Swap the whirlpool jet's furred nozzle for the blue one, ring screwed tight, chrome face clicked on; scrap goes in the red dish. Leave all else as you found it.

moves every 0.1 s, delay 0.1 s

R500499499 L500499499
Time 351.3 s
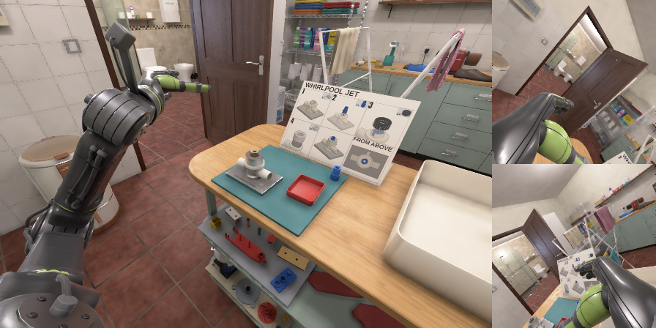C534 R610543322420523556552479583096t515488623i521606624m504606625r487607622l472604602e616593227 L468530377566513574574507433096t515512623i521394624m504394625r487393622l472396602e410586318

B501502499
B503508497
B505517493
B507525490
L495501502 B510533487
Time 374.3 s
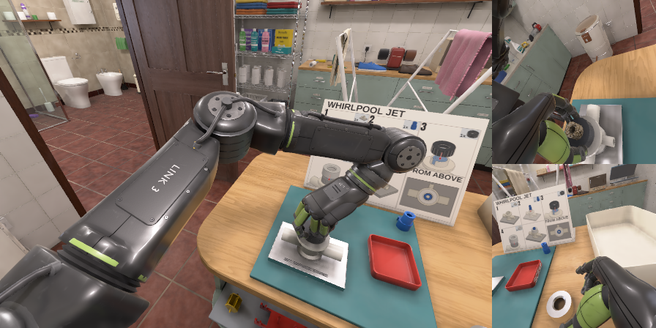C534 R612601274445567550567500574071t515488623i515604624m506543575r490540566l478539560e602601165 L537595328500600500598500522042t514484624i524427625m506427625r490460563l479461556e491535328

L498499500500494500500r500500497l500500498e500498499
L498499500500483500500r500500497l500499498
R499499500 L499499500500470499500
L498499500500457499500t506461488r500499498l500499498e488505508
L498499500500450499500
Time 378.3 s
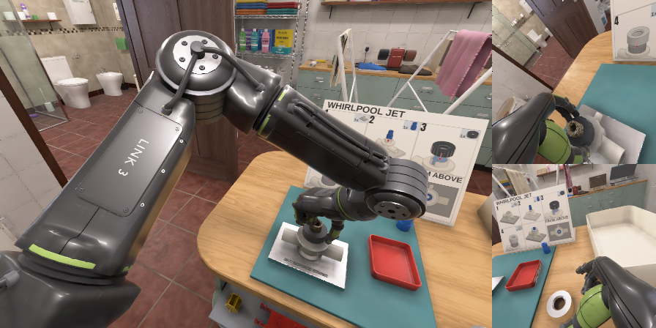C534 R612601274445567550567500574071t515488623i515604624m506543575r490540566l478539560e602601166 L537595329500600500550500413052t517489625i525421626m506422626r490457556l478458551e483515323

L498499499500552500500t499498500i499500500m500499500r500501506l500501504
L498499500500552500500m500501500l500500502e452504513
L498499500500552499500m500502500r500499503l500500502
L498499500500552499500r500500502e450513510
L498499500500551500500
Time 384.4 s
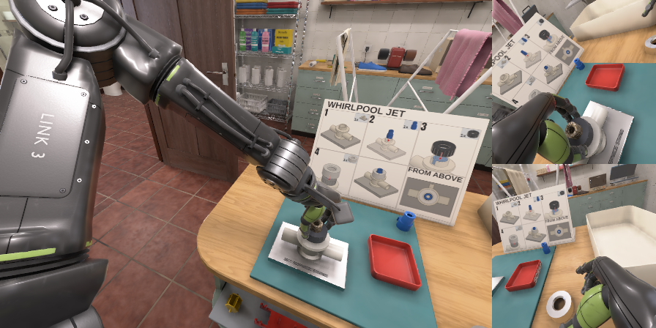C534 R612600274445567550567500574071t515488623i515604624m506543575r490540566l478539560e602601165 L538595329500600499420500440042t514484624i525427625m507426625r490457556l478458551e454504320

L497500498500449500500
L498500498500448501500
L499500498500449502500t502463488i498522494e548502490
L499500498500449501500e541520502
L498500498500448501500
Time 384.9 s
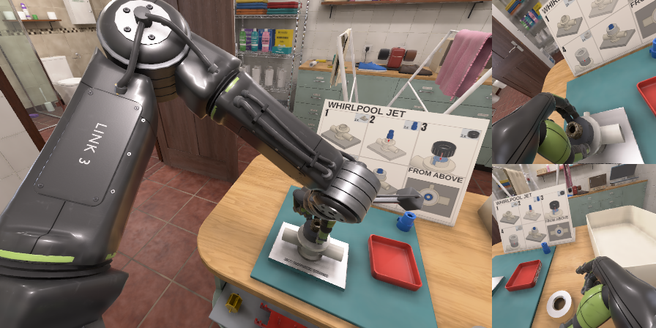C534 R612601274445567550567500574071t515488623i515604624m506543575r490540566l478539560e602601165 L538595329501600500503500400042t518483624i523426625m506426625r490457556l478458551e474508321

L498500499499448501500
L499500498499450501500
L499500498499459501500e522509494
L499500498499470500500t501469492i498517496m500517495
L499500498500484500500t500488498i499507499m500507498
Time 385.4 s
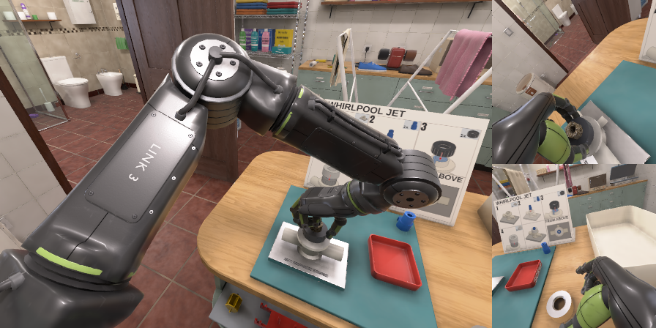C534 R612601274445567550567500574071t515488623i515604624m506543575r490540566l478539560e602601165 L538594329500600500582500442042t517484624i524427625m506427625r490457556l478458551e490516320

L499500499500497500500t500501500i500499500m500499500
L499500499500510500500t500503500i500497500m500497500
L499500499500522500500t500504500i500496500m500496500
L499500500500536500500t499507500i499492500m500492500r500501502l500501501e485490502
L499499500500547500500t498504500i499492500m500492500r500502506l501502505
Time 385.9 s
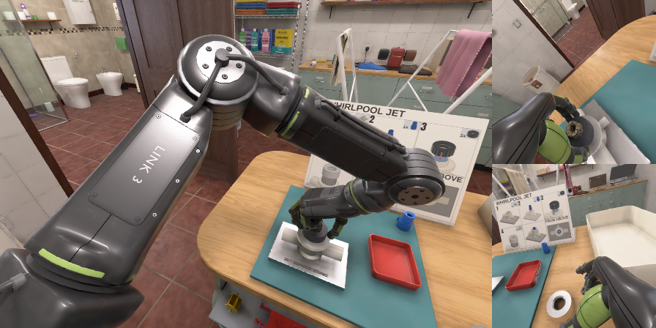C534 R612600274445567550567500574071t515488623i515604624m506543575r490540566l478539560e602601166 L538595329500600500581501441049t517487624i525422625m506423626r490457556l478458551e490516320

L498498500500551500500t498501500i499497500m500496500r500502504l500502504e467499515
L498498500500552500500t499498500m500501500r500502506l501501506
L498499500500552500500i500502500m500502500r500501505l500501504
L499498500500552500500l501501503
L499499499500552500500r500500502e450508512
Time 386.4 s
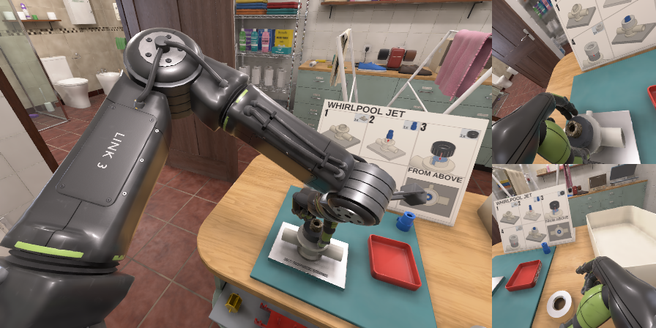C534 R612601274445567550567500574071t515488623i515604624m506543575r490540566l478539560e602601165 L538595329499600500498500400057t515490624i524417626m506417626r490460564l479461558e471515327

L499499499500551499500l500500501
L498499500500548499500e454514507
L498500501500545500500
L499499501500541500500
L499499501500537500500
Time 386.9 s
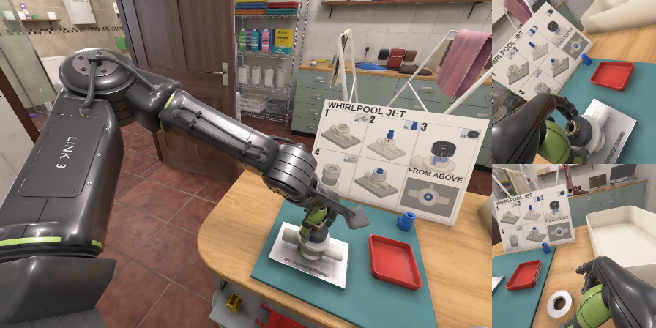C534 R613600274445567550567500574071t515488623i515604624m506543575r490540566l478539560e602601165 L538595328499600500418499443056t515489624i524418626m506418626r490460566l478461560e447522332

L499499501500534499500
L499500501499533499500e490527508
L499500501500534500500e495540512
L499500501500535500500e501546513
L498499501500538500500e511548512
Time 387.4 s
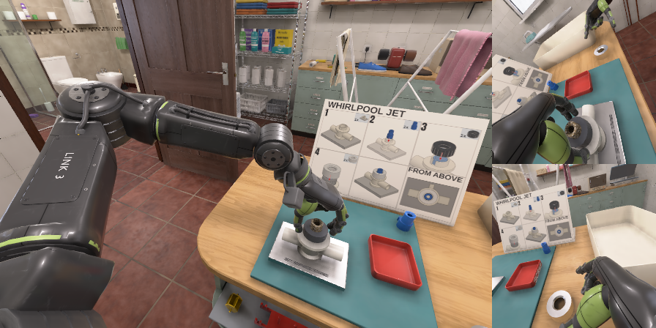C534 R613600274445567550567500574071t515488623i515604624m506543575r490540566l478539560e602601165 L538594328500600500400500507056t515489624i524418626m506418626r490460566l478461560e439535336

L498500501500545501500e523544510
L499500500500550500500
L500500499500553500500
L500499499501553500500e548505501
L500499499501553500500e549495497
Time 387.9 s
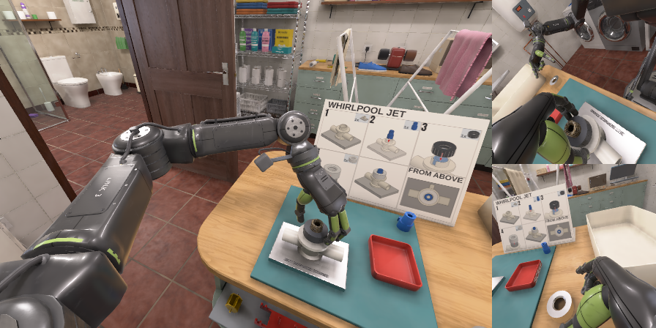C534 R612601274445567550567500574071t515488623i515604624m506543575r490540566l478539560e602601165 L538595328500600500440500580056t515489624i524418626m506418626r490460566l478461560e453554340

L499498499501552500500
L499498500501552501500e550494491
L499498500502553501500e547482488
L499500500502552501500e539467484
L499500500502552501500e534466482
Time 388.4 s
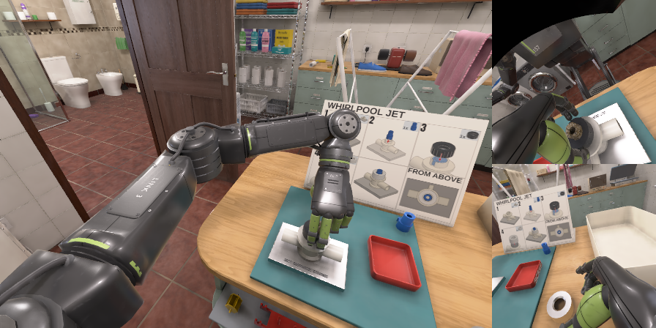C534 R612601274445567550567499574071t515488623i515604624m506543575r490540566l478539560e602601165 L538595328501600499536501593056t515489624i524418626m506418626r490460566l478461560e478551336

L499498500502553500500e529465481
L499499501501548500500t500495500i500505500m500505500e521472484
L499499502501536501500e513483489
L499500501500523500500t500495500i500505500m500505500
L499500500500510500500t500496500i500505500m500506500
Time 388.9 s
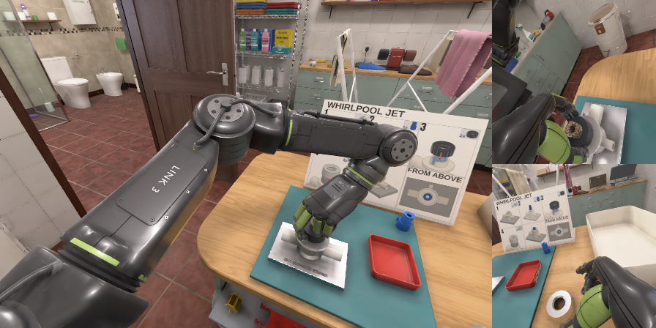C534 R612601274445567550567500574071t515488623i515604624m506543575r490540566l478539560e602601166 L538595329500600500595500531049t515486624i524421626m506421626r490460566l478461560e491535329

Lt499501500i500505500m500501500
Lt500496499i500502499m500503499
Lt501480496i499509498m500509497r500500498l501500498
Lt502466491i498515497m499516495r500500497
Lt503462489i498519496m499519494r500500497l501500497
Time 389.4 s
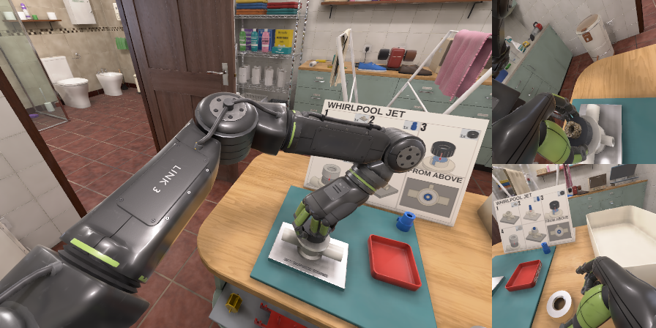C534 R612601274445567550567500574071t515488623i515604624m506543575r490540566l478539560e602601165 L538596329500600500597500523044t516483624i524425625m506424625r490460565l479461559e491535328

Lt503462488i498520495m500520493r500500497
Lr500500497l501500497
L498499500500495500500r500500497
L499499500500484500500r500500497l500500498e499501500
L499499500500472500500r500499497l500500498
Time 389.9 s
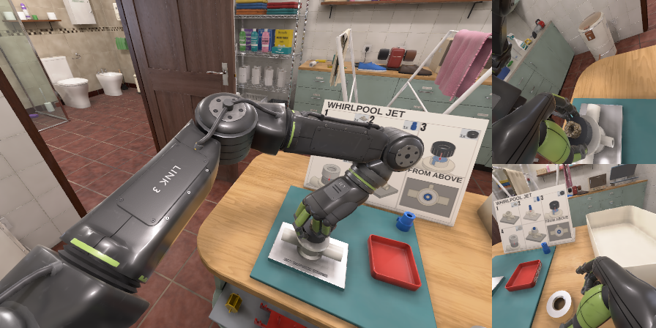C534 R612601274445567550567500574071t515488623i515604624m506543575r490540566l478539560e602601165 L538596329500600500596500529042t515482624i524425625m507424625r490460560l479461554e491535328

L498499500500459500500e489506507
L498499500500451499500l500499498e482503510
L498499500500449499500r499499499
L499499500500448500500e468500512
L499499500499448500500
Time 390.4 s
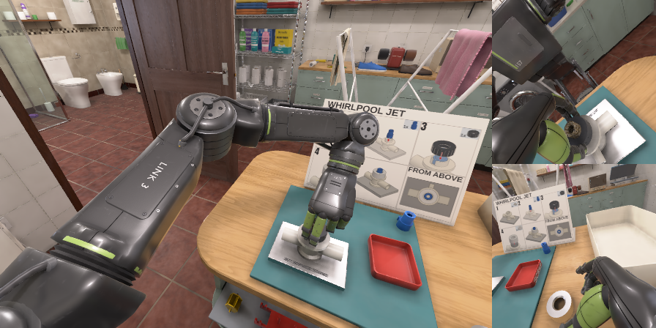C534 R612600274445567550567500574071t515488623i515604624m506543575r490540566l478539560e602601165 L538595329500600501542499591042t514482624i525425625m507424625r490459557l479460552e483537332

L499499500500449499500t505462487r500499499l500499499e454506513
L499499500500448499500
L498499500500447499500
L498499500500448499500
L499499500500449499500
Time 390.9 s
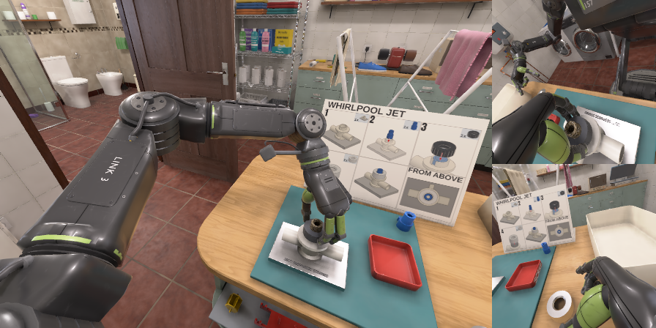C534 R612601274445567550567500574071t515488623i515604624m506543575r490540566l478539560e602601165 L538595329499600500447499585042t515482624i525425625m507424625r490458556l478459551e459537338

L499499500500449498500e465476490
L499499500501452498500
L499499500500458499500e491457481
L500499499500462499500
L500499499500467500500
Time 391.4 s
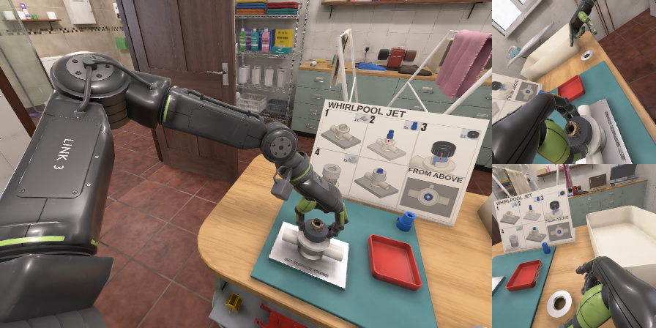C534 R613601274445567550567500574071t515488623i515604624m506543575r490540566l478539560e602601165 L538595329499600500401499512042t516482624i525425625m507424625r490458556l478459551e445522332

L499499499500475500500e524455469
L499499500500480499500t505462487i497520495r500499499l500499500e518471477
L499499500500481499500e512484486
L499499500500481500500e509490491
L499499500500480500500e506497497
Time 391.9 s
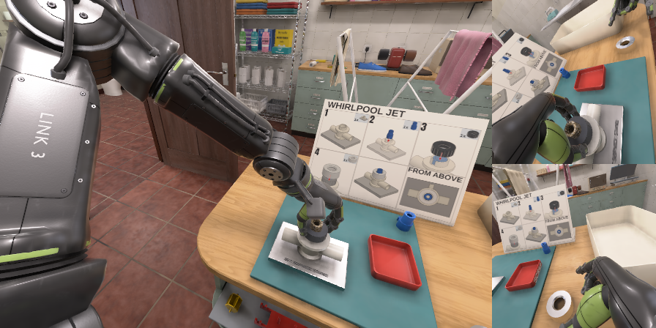C534 R612601274445567550567500574071t515488623i515604624m506543575r490540566l478539560e602601166 L538595329500600500405500469042t516482624i525425625m507424625r490457556l478458551e453502319

L499499499500472500500e502508508
L499499500500464499500e503518516
L499499500500457498500e512522519
L499499500500452499500e528517512
L500499500500448500500
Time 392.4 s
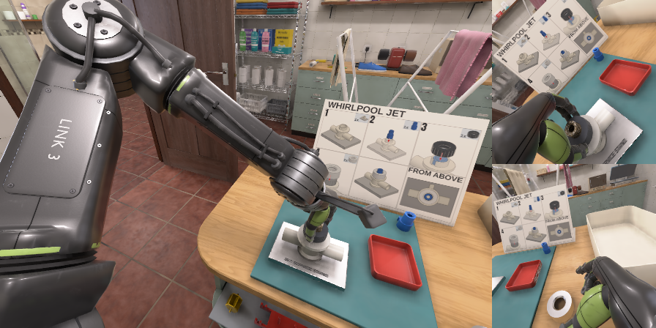C534 R613601274445567550567500574071t515488623i515604624m506543575r490540566l478539560e602601165 L538595329500600499443500418042t516482624i525425625m506425625r490457556l478458551e457507323

L500499500500447500500
L500498500500448500500e544506493
L499497500500448500500e537521503
L499497500500448500500
L499496500500448500500
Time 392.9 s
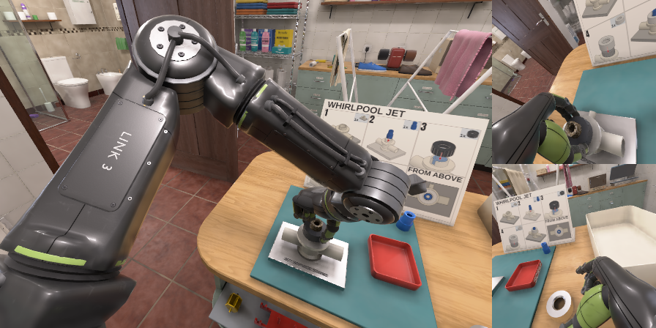C534 R612600274445567550567500574071t515488623i515604624m506543575r490540566l478539560e602601166 L538595329501600500537499407042t516482624i524425625m506425625r490457556l478458551e479512322

L499496500500452501500e528509493
L499495500500462501500e520505493
L499495500500476500500e511502495
L499495500500489500500
hold
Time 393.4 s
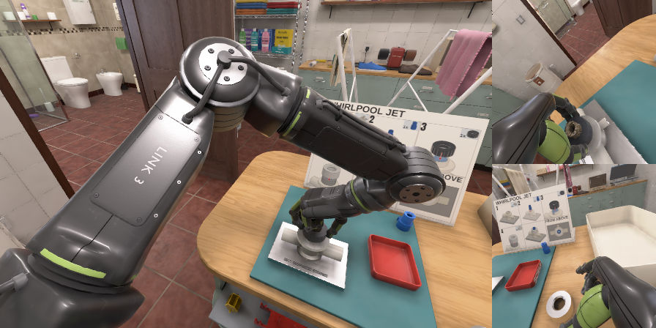C534 R612601274445567550567500574071t515488623i515604624m506543575r490540566l478539560e602601165 L538595329500600500587500451042t516482624i524425625m506424625r490457556l478458551e490517320

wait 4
L498497500
L498499500
L499499500
L499499500
hold
hold
hold
Lt505464489m499519494
Lt502482497i498509499m500509498
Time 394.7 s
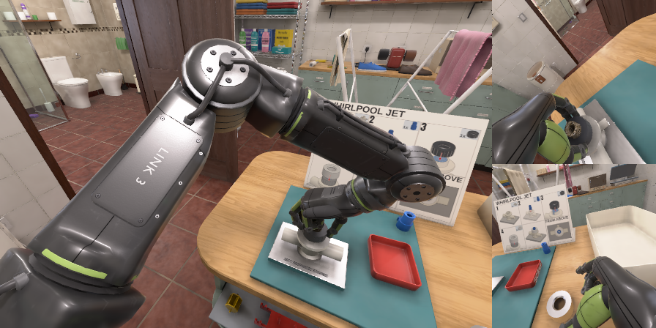C534 R612601274445567550567500574071t515488623i515604624m506543575r490540566l478539560e602601166 L538595329500600500588500452042t516482624i524425625m506424625r490457556l478458551e491518320

L498499500500503500500t500501500i500499500m501500500
L499499500500512500500t500502500i500498500m501498500
L499499500500524500500t500503500i500496500m500496500
L499499500500537500500t500508500i500492500m500492500r500502502l500501502
L498499499500548500500t499507500i500494500r500501504l500501503
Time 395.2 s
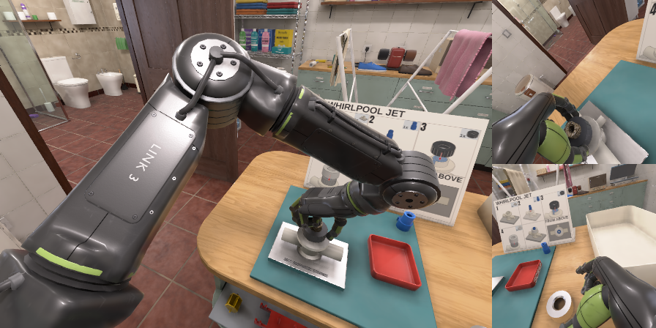C534 R612601274445567550567500574071t515488623i515604624m506543575r490540566l478539560e602601166 L538595329500600500572500430050t516486624i524421625m506421626r490457556l478458551e489516321

L498499499500553500500t499503500i500498500m500498500r500503505l501502506e465500515
L499499499500553500500t499499500r500501506l501501504
L499500500500553500500t500498500l500500503
L499499500500552499500t500494500i500505500m500505500r500500505l501501503e452505512
L498499499500542499500m500505500r500500503l501501503
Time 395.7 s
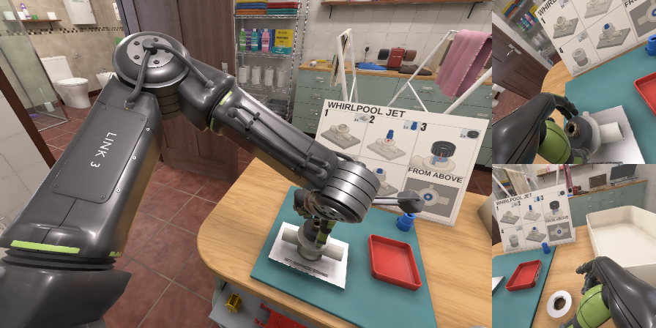C534 R612601274445567550567500574071t515488623i515604624m506543575r490540566l478539560e602601165 L538595329499600499480499402057t515490624i524418625m506417626r490460563l478460557e469516328

L498499499501530499500i500505500m500506500
L499500500500515500500t500496500i500505500m500506500
Lt500496500i500505500m500502500
Lt499500500i499501500
Lt501486498i499506499m500507498r500500499l500500499
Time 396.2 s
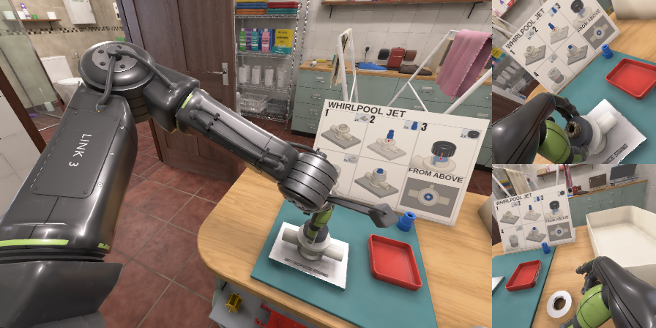C534 R613601274445567550567500574071t515488623i515604624m506543575r490540566l478539560e602601165 L538595329499600500445500416046t515485625i524424626m506423626r490460566l479461560e456519331

Lt502471493i498513497m500514495r500500497l500500497
Lt504462488i498519495m499519493
Lr500500497l501499497
Lt503462487i498520495m500520493r500500497
L499498500500497500500t503462488r500500497l501499498
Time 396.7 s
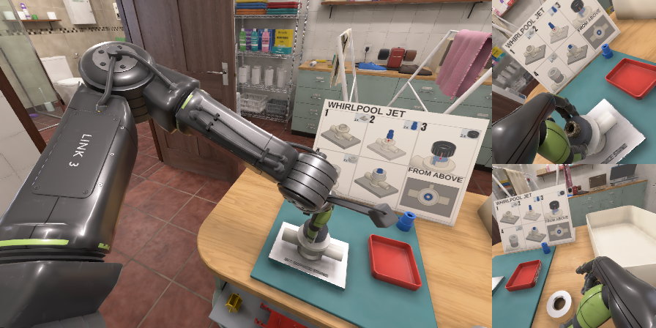C534 R612601274445567550567500574071t515488623i515604624m506543575r490540566l478539560e602601165 L538595329499600500445499416042t515482624i524425625m505425625r490460562l479460556e456519331

L499498500500488499500r500500497l500500498
L499499500500477499500
L499499500500464500500r500499497l500500498e537490490
L499499500500453500500
L499498500501448500500
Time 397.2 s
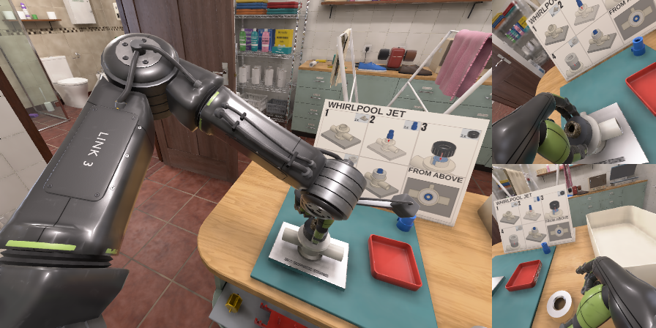C534 R613601274445567550567500574071t515488623i515604624m506543575r490540566l478539560e602601165 L538595329500600499486499401042t514482624i524425625m507425625r490459558l479460553e465517329

L499498500500447501500t505462487r499499499l500499499e543501487
L498498500500447501500
L498497499500449500500
L499497499500459500500m499520494r500499499l500499499
L499498500500471500500
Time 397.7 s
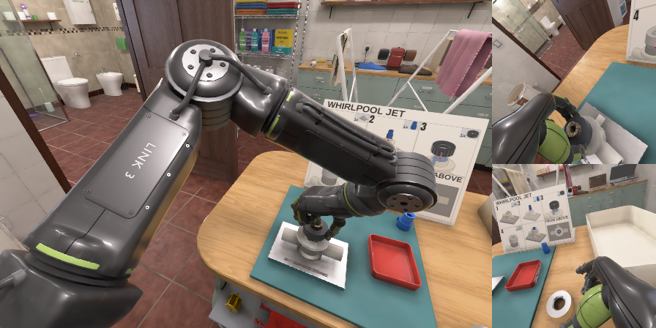C534 R612601274445567550567500574071t515488623i515604624m506543575r490540566l478539560e602601166 L538594329500600500574500433042t515482624i524425625m507425625r490458557l478459552e486518323

L498499500500485500500
L498499500499495500500
hold
hold
L499499499
hold
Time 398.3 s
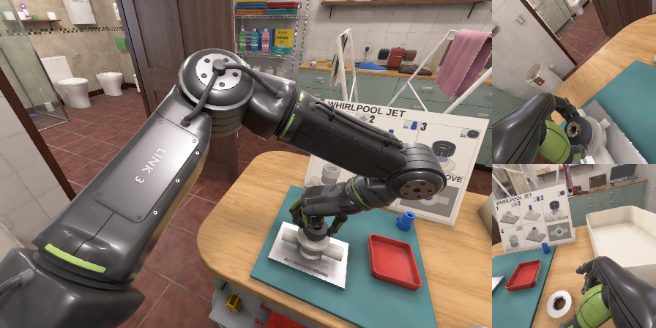C534 R612600274445567550567500574071t515488623i515604624m506543575r490540566l478539560e602601166 L538594329500600499586500449042t515482624i524425625m506425625r490458556l478458551e489520323

hold
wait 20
R489497507500499500500t500513502i499493501 L498490500e500492496
R479494516500497500500t500518502i499488501 L498480500
R469492525500495500500t500516501i500489500 L498476501501500500500
R462491531500494500500t500512500i500493499e518497527 L496477503501500499500e495485492
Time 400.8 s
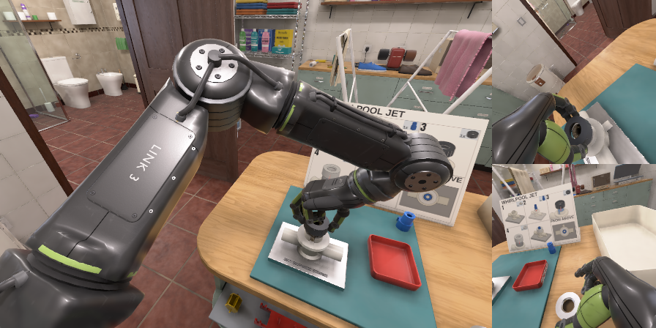C534 R606600279443567548564500577052t515502625i514593627m506543575r490540566l478539560e604600168 L538588329500600500586500449042t515482624i524425625m506425625r490458556l478458551e489518322

R459490533500494500500t500513500i500491499e516503536 L490485510503500498500e490482492
R457489534501493501500t500507500i500489500e512508544 L484493519505500498500e485488498
R457489534501493501500t500505500i500489500e507512550 L477500529507500497500e478494506
R456489534500494501500t500503500i500495500e502514555 L472503536510500496500
R456489534500494500500t500502500i500497500e498512556 L469504539511500495500
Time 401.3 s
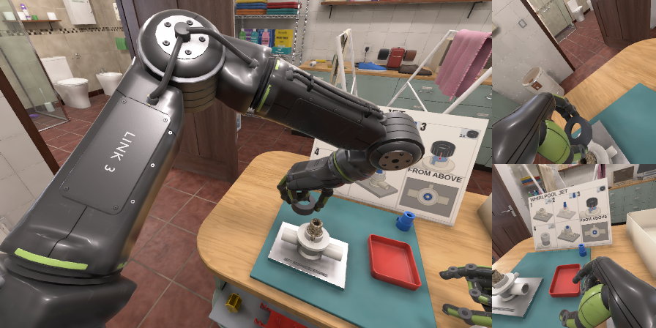C534 R583595297436566540554500584031t515515624i515578625m506543575r490540566l478539560e612602189 L530584340504600509586501449042t515482624i524425625m506425625r490458556l478458551e481511321

R457490534501493500500t500499500i500497500e494510556 L469505539511500495500e466505514
R458490534501493501500t501506499i501490499m500500498r500500499l501501499e490507555 L469505539511500495500
R458490533500494501500t500504500i500496500m500500499r499500500l501500500e487504554 L470505539511500495500
R458491532501494500500t500501500i500502500r500500501e484501552 L472504537510500495500e466516514
R458493531501494500500t500498500m500500501r500500501e482500547 L473504534509500496500e465524516
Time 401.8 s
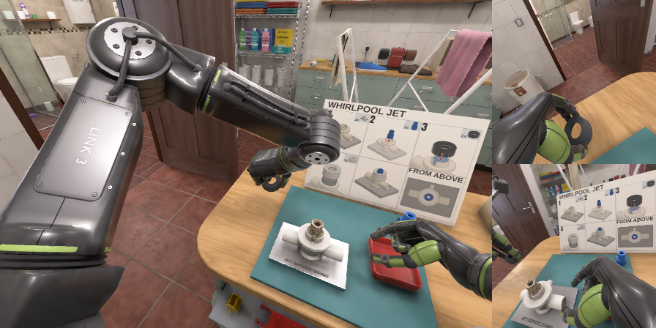C534 R560589315431565532543501590023t515520624i515572625m506543573r490540565l479539559e608607220 L514587362513595529586503449042t515482624i524425625m506425625r490458556l478458551e463512326

R461499526500496500500t500498500i500503500e481502537 L479504526508500497500e473521512
R466504520500497500500e481504526 L486502517506499498500e482516508
R474507512 L493500507503499499500e491509504
R482507507
R491505502
